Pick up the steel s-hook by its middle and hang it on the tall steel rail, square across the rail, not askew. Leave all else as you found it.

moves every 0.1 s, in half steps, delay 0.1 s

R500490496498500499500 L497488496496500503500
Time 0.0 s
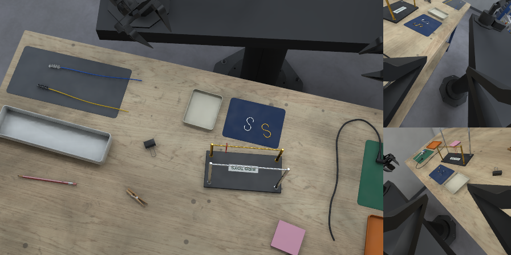C570 R475788420563548439426516435066 L616809408415553498495496600066

R510492489500500500500
R527498477505498503500
R553504459510496507500
R581508444513494511500
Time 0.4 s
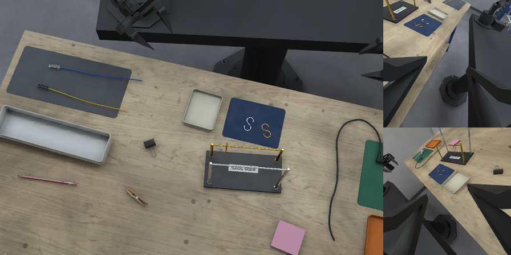C570 R476789418563550441425518436066 L616809408415553498495496600066

R599512430515494514500
R607518423515494514500
R610520420513496515500
R612522421511498514500
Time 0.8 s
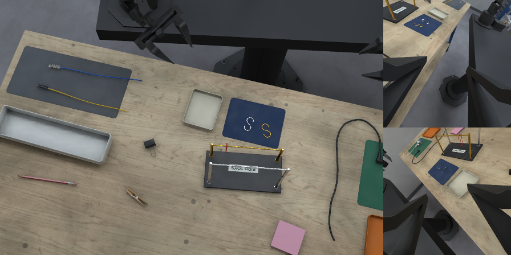C570 R493795408561562450426521436066 L616809408415553498496496600066

R614522422509500513500
R612526421509500513500
R610528420507500512500
R611532418505500513500
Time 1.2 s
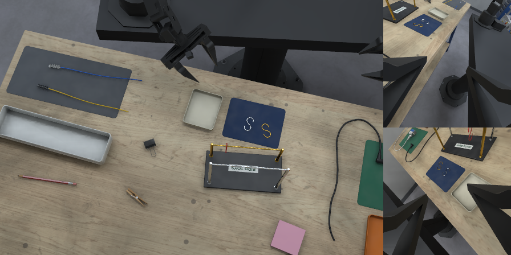C570 R507801398556569455424521438066 L616809408415553498496496600066

R611532418503502512500
R614534422504502511500
R608542428504502511500
R601554434503504512500
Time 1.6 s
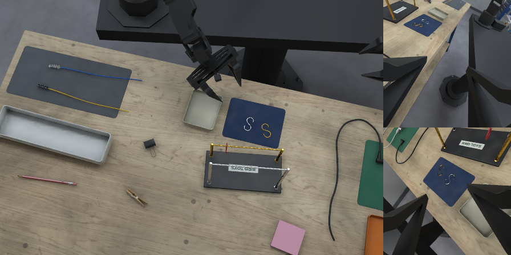C570 R525810385549577459421519442066 L616809408415553498496496600066

R584556447501504512500
R561544461500502509500
R539522475497500505500
hold
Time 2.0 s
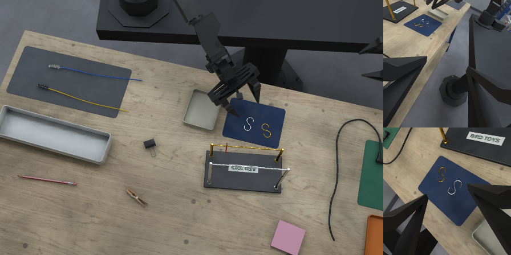C570 R534820380543581461419516444066 L616809408415553498496496600066

R515486487
hold
R513478491495500496460
R509490486495502493460
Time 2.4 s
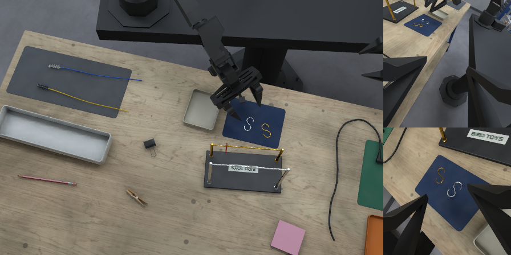C570 R535822378542582461418515444063 L616809408415553498496496600066

R503510479492504489464
R500530473490506488500
R493550472490508488500
R490550475492508489500
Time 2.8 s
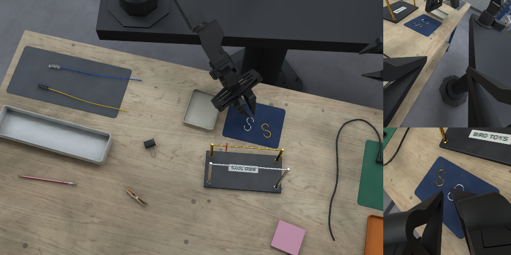C570 R536826377545579458419516444012 L616809408415553498496496600066

R492538480
R495518487
hold
R497494492
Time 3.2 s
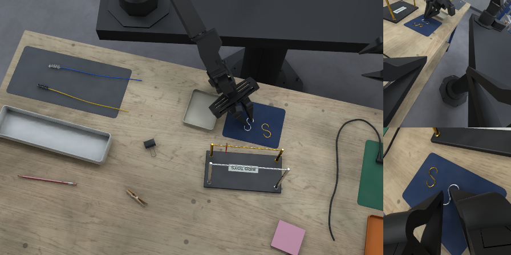C570 R535833375546577455418518446012 L616809408415553498496496600066

hold
R496490494496502498500
R498490495
R503490499496500498500
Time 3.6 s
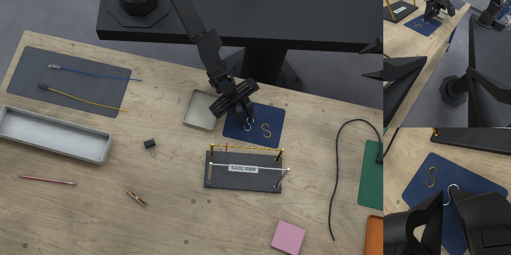C570 R535834375546577455418518446012 L616809408415553498496496600066

R506494501
R510498503
R510506503498498499500
R512512503498498499495
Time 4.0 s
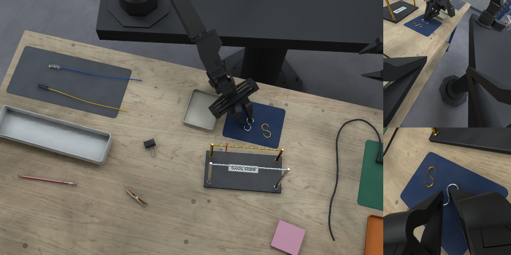C570 R535835375546576455417518446012 L616809408415553498496496600066

R510514503
R508512502
R505510503498498499495
hold
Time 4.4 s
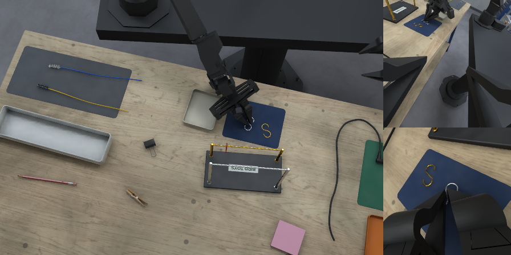C570 R536836374547576454418518446001 L616809408415553498496496600066

R505510504
R507486504498500499500
R512448499497500496500
R512418497495500496500
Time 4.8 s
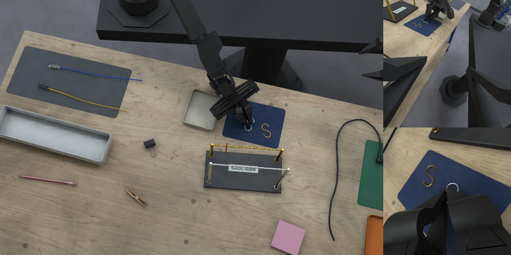C570 R536836374546576454417518446001 L616809408415553498496496600066

R513394495
R514386489
hold
hold
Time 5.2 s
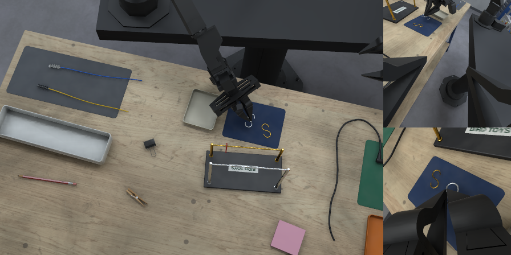C570 R536828375546577455417518447001 L616809408415553498496496600066

hold
R513448491489498495500
R514442489483488498500
R514432489474478503500
R512420488461460512500
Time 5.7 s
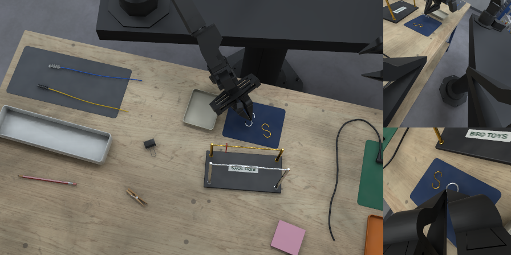C570 R536828375546577455419516444001 L616809408415553498496496600066

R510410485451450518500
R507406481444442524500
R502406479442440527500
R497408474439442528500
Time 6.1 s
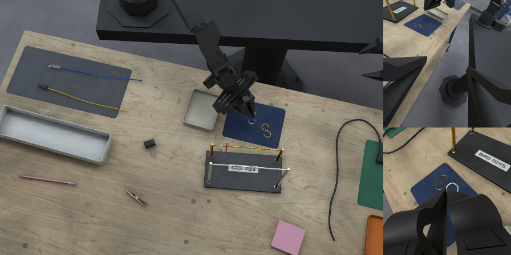C570 R537822375549574453435495424001 L616809408415553498496496600066

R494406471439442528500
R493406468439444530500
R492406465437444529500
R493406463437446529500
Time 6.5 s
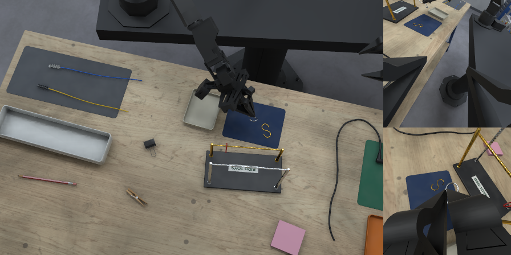C570 R536815372552570450474458413001 L616809408415553498496496600066

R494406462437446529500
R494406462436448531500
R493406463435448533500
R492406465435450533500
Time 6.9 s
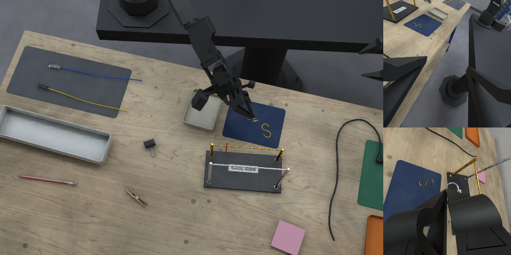C570 R535810369554566448508434425001 L616809408415553498496496600066

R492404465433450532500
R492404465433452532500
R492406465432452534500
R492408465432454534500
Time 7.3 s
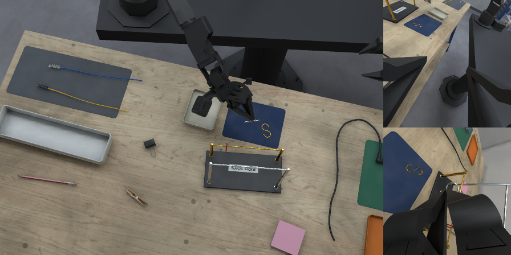C570 R534804365557561445544421457001 L616809408415553498496496600066

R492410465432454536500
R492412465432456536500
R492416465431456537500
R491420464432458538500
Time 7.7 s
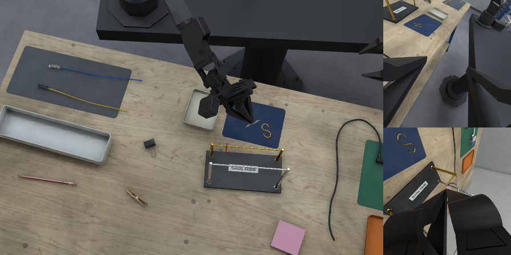C570 R534798361559556442568427499001 L616809408415553498496496600066

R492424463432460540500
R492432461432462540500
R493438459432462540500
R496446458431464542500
